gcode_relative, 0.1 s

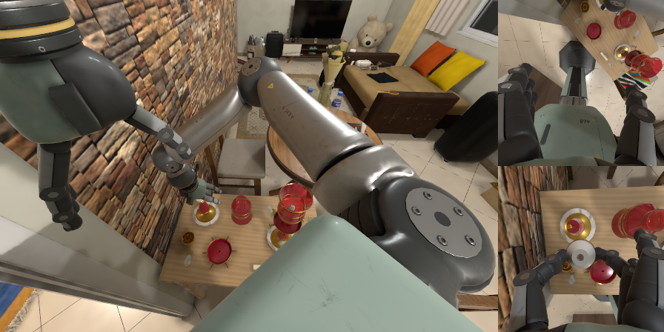R 553 -150 235, 25 -18 -95, -63 -77 -2, 33, tips 0 -27 144, 23 79 145, 0 24 146, -23 79 145. L 336 -27 671, 0 0 -100, 0 -100 0, 126, tips 0 76 145, 23 -74 147, 0 -74 147, -23 -74 147. Base. Camera 117 -50 860, 52 -42 -74, -63 -78 0

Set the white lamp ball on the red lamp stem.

T1 G91 G1 X6.9 Y0.8 Z2.2 A-0.7 B-0.2 C2.8 S18.4
